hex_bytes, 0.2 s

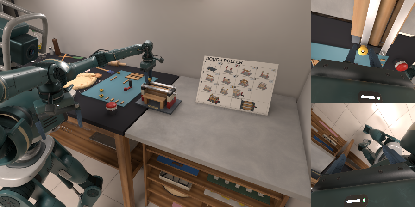R -323 440 545, 0 100 -1, -83 -1 -56, 110. L -45 534 1162, 1 100 1, -48 1 -88, 36. Base. Camera 1573, 0 52 85, 100 0 0

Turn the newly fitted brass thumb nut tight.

8008008008008008000008008008007FF8007F1FFF800800800
